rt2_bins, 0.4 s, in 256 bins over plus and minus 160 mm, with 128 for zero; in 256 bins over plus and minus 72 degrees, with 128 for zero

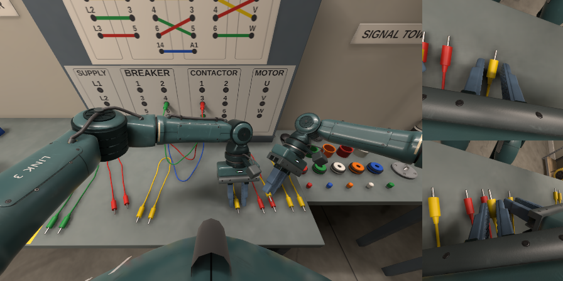R 363 -166 57, -56 51 -65, -9 74 67, 12. L 346 -77 18, -49 -4 -87, -8 100 0, 26. Base. Head 0 44. Camera 112 0 493, 72 0 -69, 0 -100 0

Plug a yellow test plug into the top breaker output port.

0 128 128 128 128 128 128 255 128 128 125 128 128 128 254 128 128 128 128 128
